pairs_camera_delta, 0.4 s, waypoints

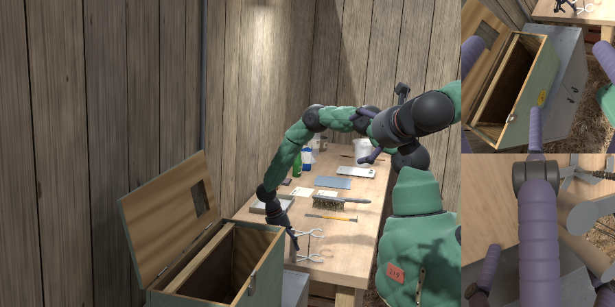R 225 364 2099, 38 89 25, 92 -38 -4, 102. L 312 -33 1253, -28 19 94, 95 -10 30, 102. Camera 1800, 3 -97 -25

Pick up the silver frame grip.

R: position x=+0 y=+12 z=+2 rotation rx=+0.1 ry=+0.0 rz=+0.0 grip=-25 | L: position x=+0 y=+0 z=+0 rotation rx=+0.0 ry=+0.0 rz=+0.1
